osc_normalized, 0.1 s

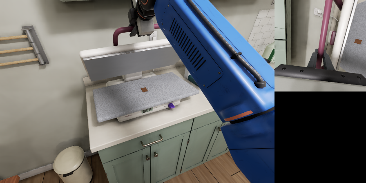R 689 -448 448, 62 -63 -46, -32 32 -89, 22. Camera 401 116 540, 37 -75 -55, -91 -42 -5

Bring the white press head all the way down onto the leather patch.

[-0.016, 0.015, -0.022, 0.000, 0.000, 0.000, 0.78]
